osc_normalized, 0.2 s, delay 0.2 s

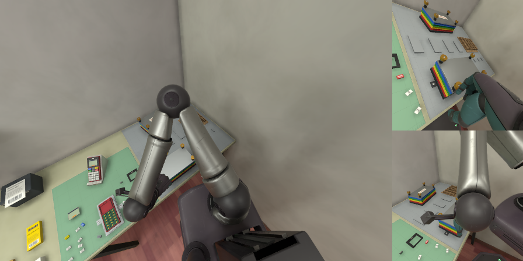R 223 247 959, 0 0 -100, 84 -54 0, 24, tips 15 20 124, 14 73 125, 6 44 74, -10 40 66, -22 39 59. Base. Camera 11 133 1640, 58 -17 -80, -28 -96 0

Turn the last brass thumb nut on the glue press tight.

[0.041, -0.117, -0.001, 0.000, 0.000, 0.000, 0.51, 0.000, 0.000, 0.000, -0.001, 0.009, 0.000, 0.000, 0.000, 0.000, 0.000, 0.000, 0.000, 0.000, 0.000, 0.000, 0.000, 0.000, 0.000]
